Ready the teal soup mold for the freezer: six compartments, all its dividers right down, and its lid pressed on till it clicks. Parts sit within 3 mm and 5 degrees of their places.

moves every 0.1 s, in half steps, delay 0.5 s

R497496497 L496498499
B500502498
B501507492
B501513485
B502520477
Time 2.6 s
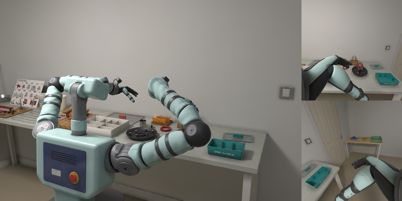C514 R541586552524567570590512458081t513490603i518589604m503590605e539585472 L478585609577564500489514402081t513510603i518411604m503411605e373567613

B503527470
L491496502 B504534463
B505539456
B506545449
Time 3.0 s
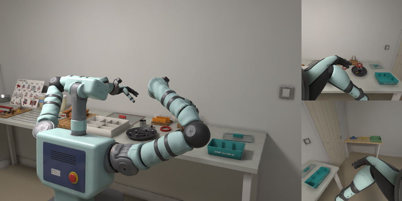C514 R540587550525567570589512456081t513490603i518589604m503590605e538585472 L478585608577564499487514402081t513510603i518411604m503411605e373567614

B507550444
B507555438
R494496505 B508558434
B509562430
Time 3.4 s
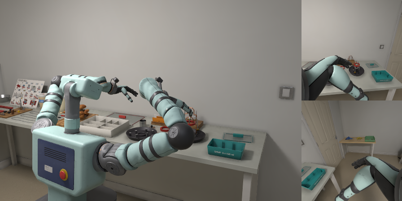C514 R532586546532567567584512448081t513490603i518589604m503590605e524585468 L476585609576564491477514404081t513510603i518411604m503411605e372567624

B510565426
B511567423
B511569422
B511570420
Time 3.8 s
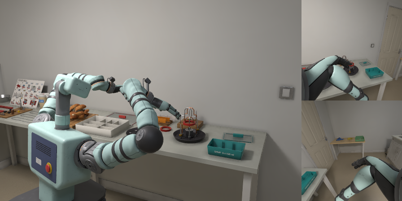C514 R518586538543567560574512434081t513490603i518589604m503590605e498585463 L475585611573564478460514409081t513510603i518411604m503411605e374567644

B511571420
B511570420
B511569421
B511568422
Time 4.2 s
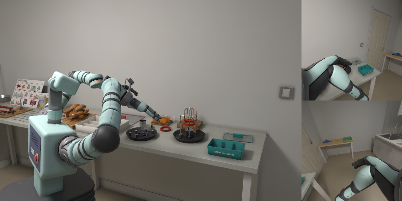C514 R498586533556567549557512418081t513490603i518589604m503590605e462585464 L472585614566564461441514421081t513510603i518411604m503411605e383567668

R500498500 B510566426
B509564428
B509560432
B508556437
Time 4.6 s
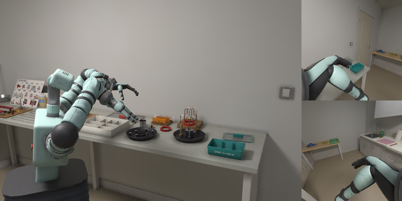C514 R476586533566567534535512407081t513490603i518589604m503590605e425585475 L471585617555564446423514437081t513510603i518411604m503411605e397567691

B507551442
B506547447
B506541453
B505535460
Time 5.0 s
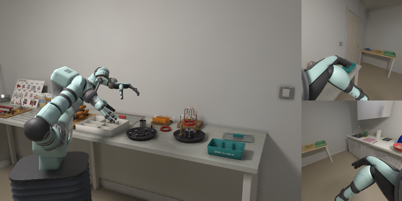C514 R457586537572567518513512402081t513490603i518589604m503590605e393585492 L471585621541564435411513456081t513510603i518411604m503411605e416567709

B503529467
B502523474
B502516482
B501510490
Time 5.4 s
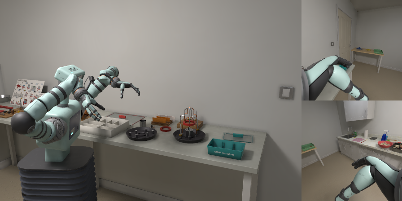C514 R443586544574567505496512401081t513490603i518589604m503590605e371585511 L471585624530564429405513472081t513510603i518411604m503411605e433567721

hold
hold
hold
hold
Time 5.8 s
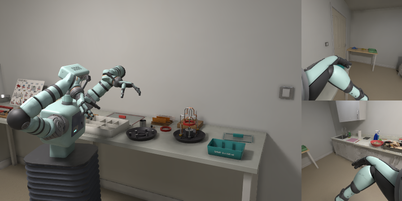C514 R436586548574567498486512402081t513490603i518589604m503590605e360585524 L471585625523564426403513482081t513510603i518411604m503411605e443567726

hold
hold
Le507508498
Le525528493
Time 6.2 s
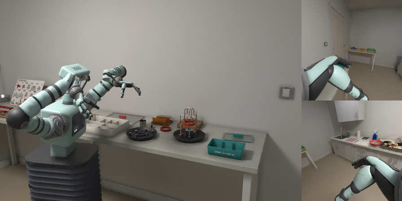C514 R435586548574567497485512402081t513490603i518589604m503590605e358585527 L471585625522564426402514483081t513510603i518411604m503411605e445567727

Le539548486
Le544558484
Le542560479
L498498506t500497501i500503501m500503500e535554481
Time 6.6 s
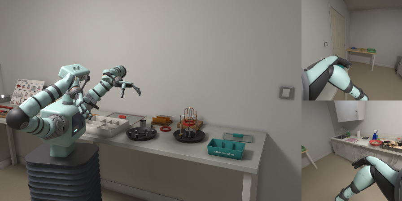C514 R435586548574567497485512402081t513490603i518589604m503590605e358585526 L471585625522564426402514483081t513510603i518411604m503411605e445567727

L502504523500498500500t500492501i500509501m500509500e519538506
L508512546498494499500t500488501i500511501m500512500
L514520568498490499500t500488500i500512500m500512500
L517524584499488502500t500489500i500510500m500512500
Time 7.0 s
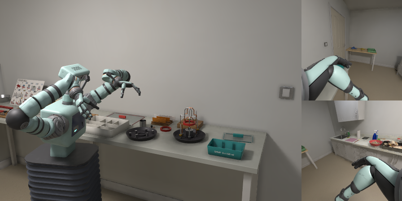C514 R435586548574567497485512402081t513490603i518589604m503590605e358585526 L471585625522564427402513483081t513510603i518411604m503411605e454578723

L521528593499488502500t500489500i500511500m500512500
L522530598499488502500t500487500i500511500m500512500
L522530598499486502500t500488500i500511500m500512500
L522530598500486500500t500490500i500505500m500505500
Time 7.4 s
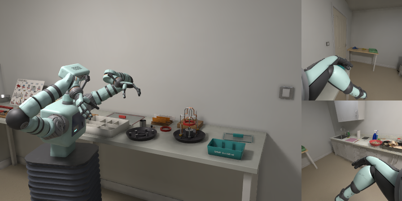C514 R435586548574567497485512402081t513490603i518589604m503590605e358585526 L473587631524564427403513480067t513500605i518422606m503421605e457584726

L520530597502486501500t500497500i500506500m500505500
L520530597501488502500t500497500m500503500
L522530596499488502500t500497499i500505499
L522530596499486502500t500498500i500501500
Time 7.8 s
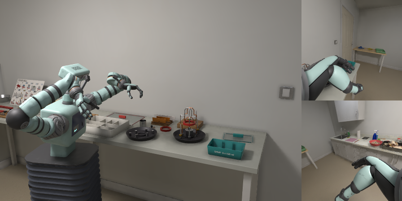C514 R435586548574567497485512402081t513490603i518589604m503590605e358585526 L478594652530563429405512471039t513486605i518435606m504436605e451589744

L522530598499486502500t500499500
L520530597499486502500
L520530595500486500500
L522530596500486500500
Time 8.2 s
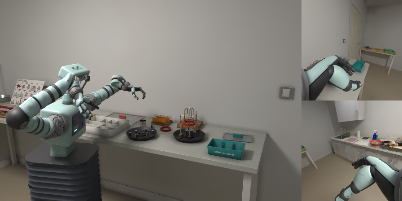C514 R435586548574567497485512402081t513490603i518589604m503590605e358585526 L484602676537563432409511460024t513479605i518443605m504442605e434597767

L522530596499486502500
L522530596499486502500
L520528595499486502500
L522530598499486502500
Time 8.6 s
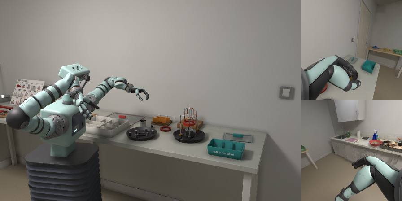C514 R435586549574567497485512402081t513490603i518589604m503590605e358585526 L490609697543563436413510451023t513479605i518443606m504443605e412594777

L522530596500486500500
L520530595500486500500
L520530595499488502500
L522530596499486502500
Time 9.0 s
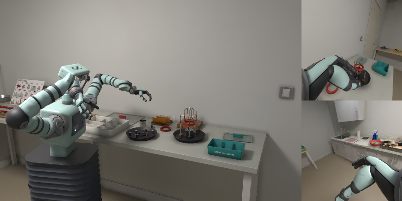C514 R435586548574567497485512402081t513490603i518589604m503590605e358585526 L494616716548563439418509444024t513479605i518443606m504443605e399588778

L522528596500486500500
L521528593502486501500
L521530593502486501500
L523530594499486502500
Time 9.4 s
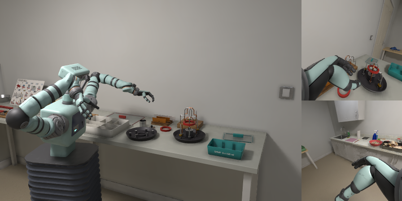C514 R435586549574567497485512402081t513490603i518589604m503590605e358585526 L500624740554563444424507435023t513479605i518443606m504443605e392584777

L522528596499486502500
L522528596500486500500
L523530594500486500500
L522532590500488500500
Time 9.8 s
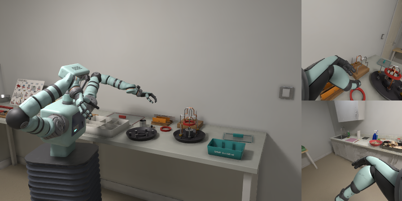C514 R435586549574567497485512402081t513490603i518589604m503590605e358585526 L505630759558564449430507429023t513479605i518443606m504443605e393585777

L519530578500492500500
L516528567500494500500
L514528560
Re500500500 L513528556499500502500e530538504
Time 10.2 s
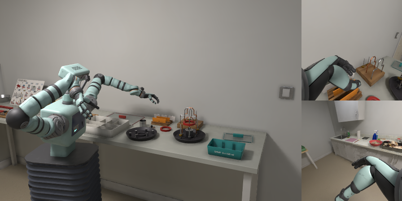C514 R435586549574567497485512402081t513490603i518589604m503590605e358585526 L511639782562564455438505422023t513479605i518443606m504443605e400589778

L512526553e529542500
L512526545e529544500
L510512538e518536503
L504514524
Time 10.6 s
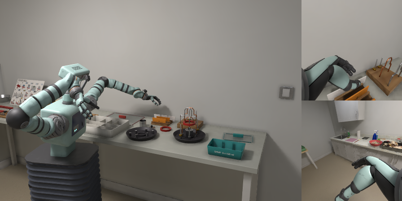C514 R435586549574567497486512402081t513490603i518589604m503590605e358584526 L515647797565564459443505418023t513479605i518443606m504443605e406595780

L496504513
hold
hold
hold
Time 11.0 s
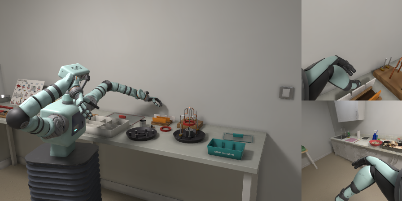C514 R435586549574567497485512402081t513490603i518589604m503590605e358585526 L518652807564564457442504419023t513479605i518443606m504443605e411602780

hold
hold
hold
hold
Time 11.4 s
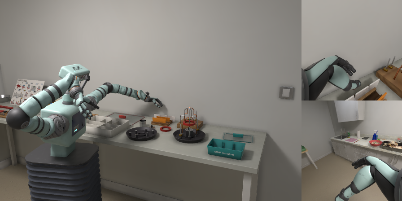C514 R435586549574567497485512402081t513490603i518589604m503590605e359585526 L518654810564564458442505419023t513479605i518443606m504443605e412606781

hold
hold
L497494497
L495492496
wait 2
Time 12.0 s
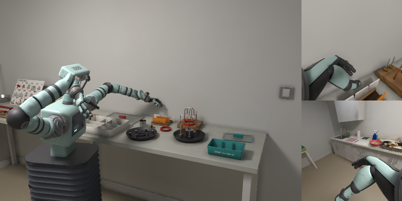C514 R435586549574567497485512402081t513490603i518589604m503590605e359585526 L518654809564564458442505419023t513479605i518443606m504443605e412606781

hold
L506510493501500498500
L514526487
L522540481
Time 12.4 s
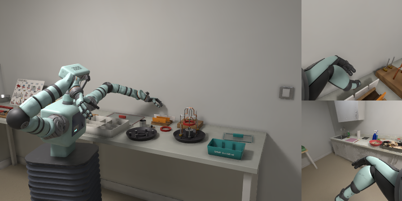C514 R435586549574567497485512402081t513490603i518589604m503590605e359585526 L518653809564564458442505419023t513479605i518443606m504443605e412605780

L525548478500502500500e521552500
L520546481
L513542489
L509540492
L504540493
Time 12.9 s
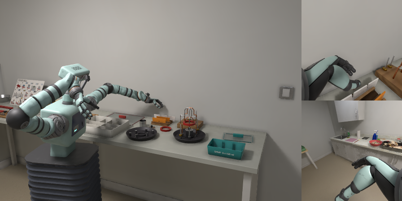C514 R435586549574567497485512402081t513490603i518589604m503590605e359585526 L520656808564564458442505419023t513479605i518443606m504443605e413608781

L501532496
L501524496e503532497
L501512498
hold
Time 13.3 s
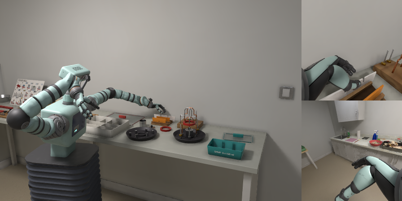C514 R435586549574567497485512402081t513490603i518589604m503590605e359586526 L525667804564564457441505419023t513479605i518443606m504443605e417617780

hold
hold
hold
Lt500493500i501504500m500504501
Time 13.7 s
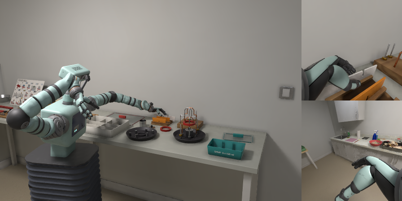C514 R435586549574567497485512402081t513490603i518589604m503590605e359586526 L526675803564564457441505419023t513479605i518443606m504443605e419625779

Lt501487498i501509498m500508497
Lt501487497m500508497
Lt502487496i499508497m500508496
Lt502489497i499508497m500508496
Lt502489497i499508497m500507496
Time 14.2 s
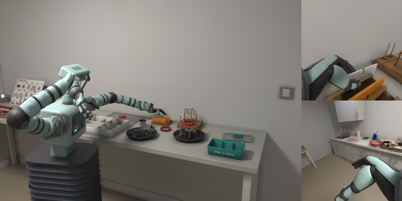C514 R435586549574567497485512402081t513490603i518589604m503590605e359586526 L526676803564564457441505419021t513477605i518443606m504443606e419626779

Lt501488496m501507496
Lt501485493m501507496
hold
Li499508497
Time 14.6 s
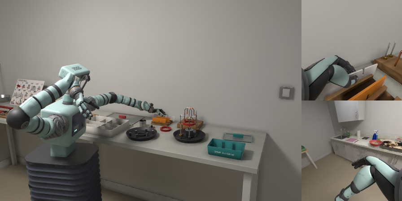C514 R435586549574567497485512402081t513490603i518589604m503590605e359586526 L526676803564564457441505419001t514465602i518451604m504452602e419626779

hold
hold
L497476497
L497454497
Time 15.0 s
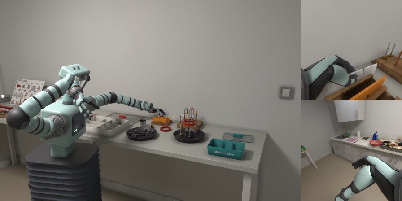C514 R435586549574567497485512402081t513490603i518589604m503590605e359586526 L526676803564564457441505419000t515464603i518452604m504454601e419626779

L499432498
L499416498
L497404497
L496398499
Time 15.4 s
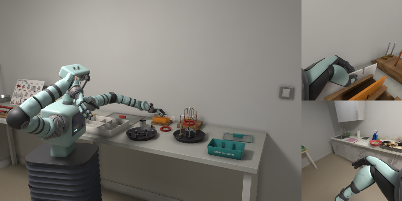C514 R435586549574567497485512402081t513490603i518589604m503590605e359586526 L526674803564564457441505419000t515464603i518452604m504454601e419624779

L496398499
L498400499
L498410499
L499424498
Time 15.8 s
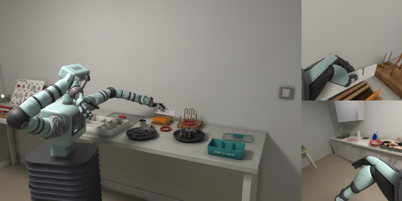C514 R435586549574567497485512402081t513490603i518589604m503590605e359586526 L526658803564564458441505419000t515464602i518451604m504454601e417612780

L496442499
L496460499
L499476498501500498500
hold
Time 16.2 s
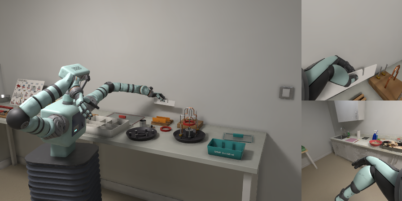C514 R435586549574567497485512402081t513490603i518589604m503590605e359586526 L526639803564564458441505419000t515464602i518451604m504454601e415605779

hold
hold
hold
hold
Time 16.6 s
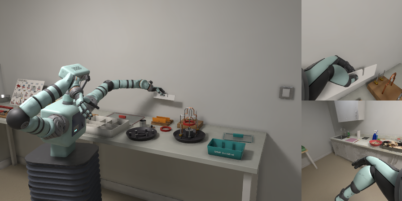C514 R435586549574567497485512402081t513490603i518589604m503590605e359586526 L526629803564564457441505419000t515464602i518451604m504454601e414601779

B503496499
B509490496
B516483494
B522476492
B528469490
B533463487
B537458486
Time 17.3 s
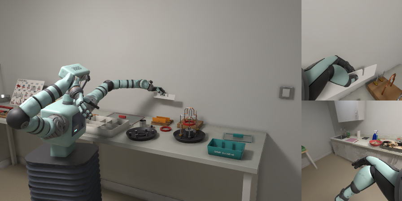C514 R435586549574567497485512402081t513490603i518589604m503590605e359586526 L526629803564564457441505419000t515464602i518451604m504454601e415601778

B540455485
B543452484
B544451483
B545450483
